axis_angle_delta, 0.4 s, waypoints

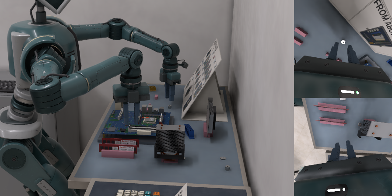R 306 -382 157, 0 1 -100, 100 4 0, 21. L 555 110 55, 0 0 -100, 23 -97 0, 29. Base. Camera 101 -1721 708, 18 93 -33, 98 -19 0

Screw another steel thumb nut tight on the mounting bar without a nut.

right position: -0.4 -1.3 -0.2; rotation: -0.90 0.42 -0.07 0.5
left position: 0.0 0.0 0.0
base: 0.0 0.0 0.0
